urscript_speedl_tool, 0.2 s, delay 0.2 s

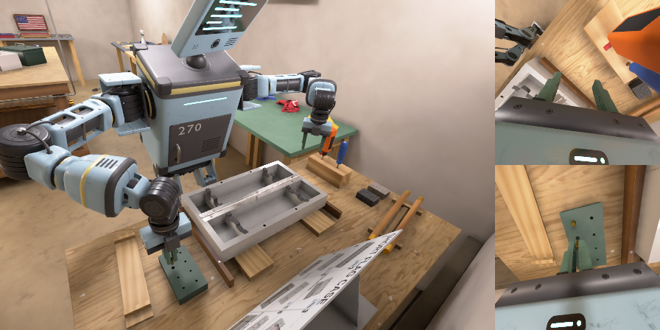R -168 573 417, 1 100 0, 81 0 58, 6. L 303 484 914, -1 100 -1, 95 0 -32, 60. Base. Camera 643, 3 54 84, 100 -6 0

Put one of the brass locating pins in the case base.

speedl(in_tool([0.112, 0.076, -0.086, 0.00, 0.00, 0.00]), a=5) # right
rq_move(255) # right
speedl(in_tool([0.000, 0.000, 0.000, 0.00, 0.00, 0.00]), a=5) # left
rq_move(116) # left
set_base([0.000, 0.000, 0.00])
